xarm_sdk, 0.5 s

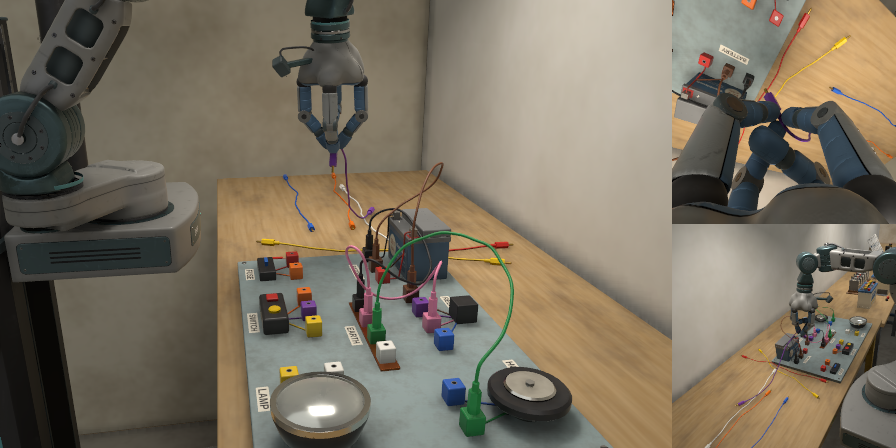R 411 -69 1070, 6 14 -99, 24 96 15, 0, tips 0 -20 157, 10 0 157, 0 -23 109, -10 0 157. Base. Camera 250 -1026 1247, 16 93 -32, 99 -17 1
arm.set_servo_cartesian([411.4, -69.3, 1069.6, 171.3, 1.4, 165.5])
arm.set_gripper_position(0)
arm.move_thumb(0.0, -19.8, 157.3)
arm.move_index(10.1, 0.0, 157.3)
arm.move_middle(0.0, -23.0, 109.4)
arm.move_ring(-9.8, 0.0, 157.1)
base.move(0.0, 0.0, 0.0)

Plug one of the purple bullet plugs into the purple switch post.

arm.set_servo_cartesian([370.4, -202.5, 1058.9, 162.6, 0.5, 160.1])
arm.move_thumb(0.0, -19.8, 157.6)
arm.move_index(7.2, 0.0, 155.6)
arm.move_middle(0.0, -23.2, 109.8)
arm.move_ring(-7.1, 0.0, 156.0)
